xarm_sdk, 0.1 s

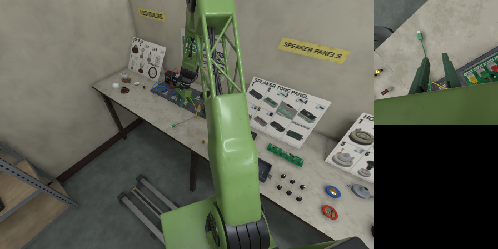R 782 -10 113, -8 32 -94, 97 25 0, 29. Base. Camera 16 171 785, 65 -20 -74, -29 -96 0
arm.set_servo_cartesian([782.2, -9.7, 113.5, -179.9, -19.3, 104.5])
arm.set_gripper_position(237)
base.move(0.0, 0.0, 0.0)

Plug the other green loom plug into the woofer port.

arm.set_servo_cartesian([761.0, -5.9, 103.7, -179.7, -28.1, 101.0])
base.move(0.0, -0.2, 0.0)
